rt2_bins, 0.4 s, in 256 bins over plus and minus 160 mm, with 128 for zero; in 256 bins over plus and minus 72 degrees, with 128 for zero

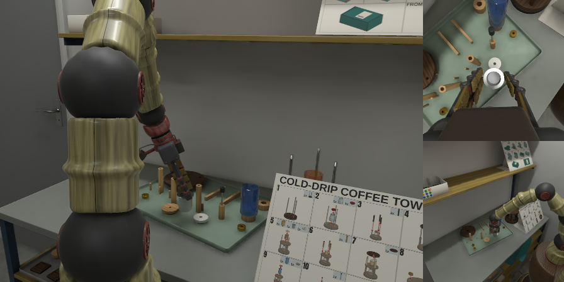R 596 31 941, 16 -34 -93, -92 -40 -1, 54. Base. Camera -361 -225 1397, 94 17 -28, 19 -98 2

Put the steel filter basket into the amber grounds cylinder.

0 122 73 182 129 129 128 170 128 128 128
